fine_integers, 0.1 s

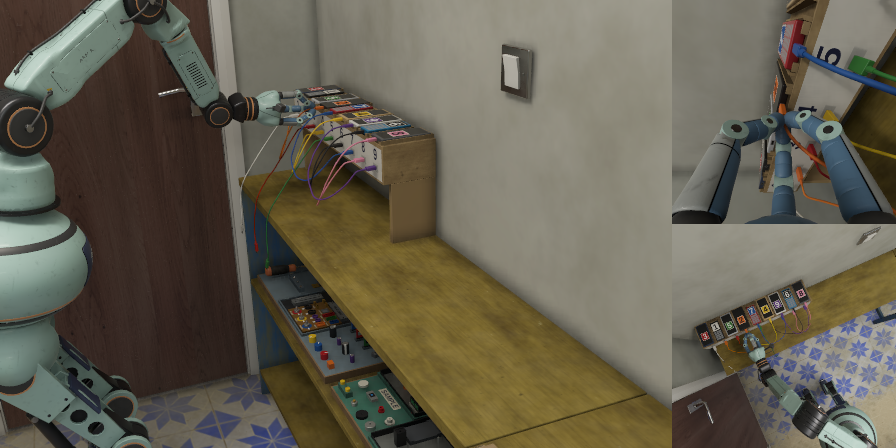R 688 224 1003, 99 0 -14, -13 30 -94, 0, tips 0 -8 146, 8 4 148, -6 3 147. Base. Camera -35 -1595 1460, 37 85 -37, 91 -41 -5
68783,22387,100254,-10630,14539,-9241,0,0,-753,14607,761,423,14752,-580,251,14674,0,0,0

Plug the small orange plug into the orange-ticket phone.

69366,22415,100254,-10627,14535,-9234,0,0,147,14107,-839,-477,13752,720,-449,13774,6,-14,-1
